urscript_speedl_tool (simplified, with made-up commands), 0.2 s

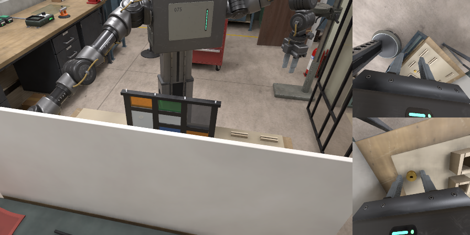R -540 835 696, 0 100 1, 21 -1 98, 47. L 513 538 1060, 0 100 0, 27 0 -96, 40. Base. Camera 1722, 1 62 79, 100 -1 0

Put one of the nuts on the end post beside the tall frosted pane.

right: speedl(in_tool([0.001, 0.001, 0.004, 0.00, 0.00, 0.00]), a=5)
right: rq_move(147)
left: speedl(in_tool([0.000, 0.000, 0.000, 0.00, 0.00, 0.00]), a=5)
left: rq_move(162)
set_base([0.000, 0.000, 0.00])
